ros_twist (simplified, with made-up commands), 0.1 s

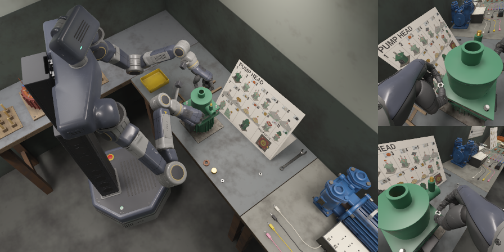R 451 -123 201, 39 32 -86, 67 -74 2, 2, tips 16 34 124, 16 58 126, 6 45 63, -10 43 56, -22 41 51. L 520 4 186, -17 -39 -91, -88 47 -4, 3, tips 18 -34 106, 19 -58 108, 6 -45 64, -10 -43 56, -22 -42 51. Base. Camera 186 -902 1466, 14 50 -86, 95 -31 -3

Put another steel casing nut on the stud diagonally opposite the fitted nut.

right_twist: {linear: {x: -0.002, y: -0.001, z: -0.028}, angular: {x: 0.00, y: 0.00, z: 0.00}}
right_gripper: {position: 0.000}
right_thumb: {thumb_x: 0.000, thumb_y: 0.000, thumb_z: 0.000}
right_index: {index_x: 0.000, index_y: 0.000, index_z: 0.000}
right_middle: {middle_x: 0.000, middle_y: 0.000, middle_z: 0.000}
right_ring: {ring_x: 0.000, ring_y: 0.000, ring_z: 0.000}
right_little: {little_x: 0.000, little_y: 0.000, little_z: 0.000}
left_twist: {linear: {x: -0.002, y: 0.004, z: -0.029}, angular: {x: 0.00, y: 0.00, z: 0.00}}
left_gripper: {position: 0.000}
left_thumb: {thumb_x: 0.000, thumb_y: 0.000, thumb_z: 0.000}
left_index: {index_x: 0.000, index_y: 0.000, index_z: 0.000}
left_middle: {middle_x: 0.000, middle_y: 0.000, middle_z: 0.000}
left_ring: {ring_x: 0.000, ring_y: 0.000, ring_z: 0.000}
left_little: {little_x: 0.000, little_y: 0.000, little_z: 0.000}
cmd_vel: {linear: {x: 0.000, y: 0.000}, angular: {z: 0.00}}
